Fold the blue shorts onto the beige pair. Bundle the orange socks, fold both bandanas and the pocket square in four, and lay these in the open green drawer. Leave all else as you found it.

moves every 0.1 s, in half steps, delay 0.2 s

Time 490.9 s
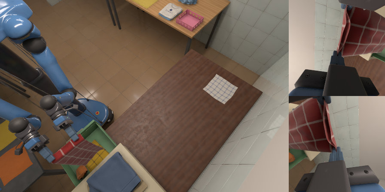C565 R373683251566538435525407472002e292725311 L397682274558538428475593528002e344725361

B500490500
B500494500
hold
hold
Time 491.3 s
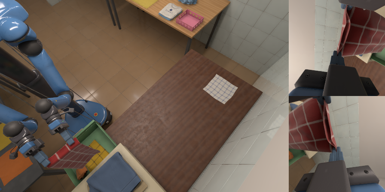C565 R369683247566538435525407472002e288725307 L394682271558538428475593528002e341725357

hold
hold
hold
hold
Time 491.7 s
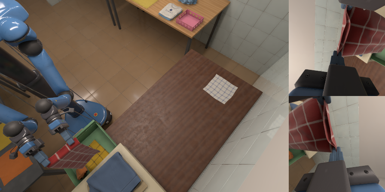C565 R370683248566538435525407472002e288725307 L395682272558538427475593528002e341725357

hold
hold
hold
hold
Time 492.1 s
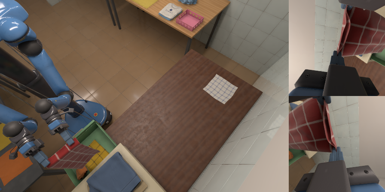C565 R369683248566538435525407472002e288725307 L394682271558538427475593528002e341725357

hold
hold
hold
hold
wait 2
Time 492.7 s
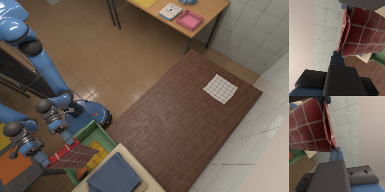C565 R370683248566538435525407472002e288725307 L394682271558538427475593528002e341725357

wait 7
R500508498 L500508500502498500500
R502518496502498502500 L500518498502496502500
R502528494504498504500 L500528494504496504500
R504536494504498506500 L501536492506494504500
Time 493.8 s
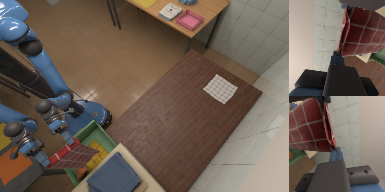C565 R370685247566538435526408471002e287725307 L394684271559538429474592528002e340725358

R505540492504498506500 L503540492506494504500
R505538490504496506500 L505540492504494506500
R505538490504498506500 L505540492506496506500
R507540491507500508500 L505540492506498506500
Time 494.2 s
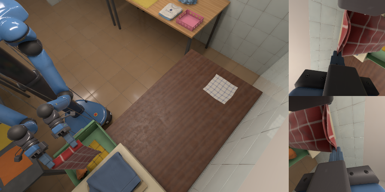C565 R371693245566543438530410469002e285726307 L395693269560543433470590531002e339726359

R507538491507500508500 L507538491506500506500
R507536489506500506500 L507538489507500508500
R507538489506500506500 L507538487507500508500
R509538487507500508500 L509536487507500508500
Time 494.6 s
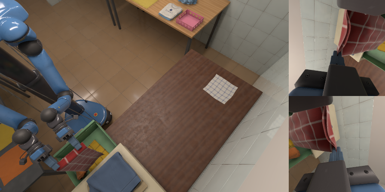C565 R373701243563549440534413465002e284727307 L397702267559549436465587535002e339726359

R511536485506500506500 L511534487506500506500
R511532485504500504500 L513532485504500504500
R511526487502500504500 L511526487502500504500
R509516491502500504500 L509516491
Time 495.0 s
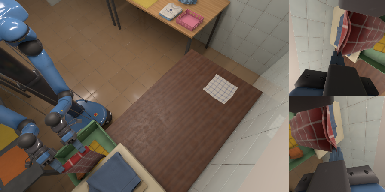C565 R375710240561554443538416461002e284726306 L399710264556555438462584539002e340726359

R504506496 L506506496
L500502498502500500500
L498498500
hold
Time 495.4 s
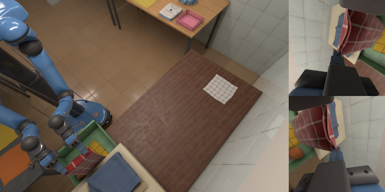C565 R376712238560556443539417460002e285726305 L401712262556556439461583540002e341725358

hold
hold
hold
R502498502
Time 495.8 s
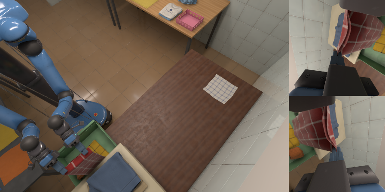C565 R376712238560556443539417460002e285726305 L400712262556556439461583540002e341725358

hold
hold
hold
hold
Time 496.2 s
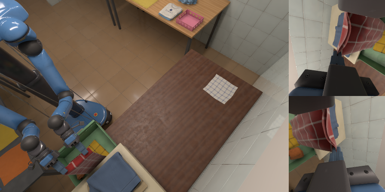C565 R376712239560556443539417460002e285726305 L400712262556556439461583540002e341725358

hold
R498500502 L498500502
R492504507502500500500 L493502509500500502500
R485508513504500502500 L485506515502500502500
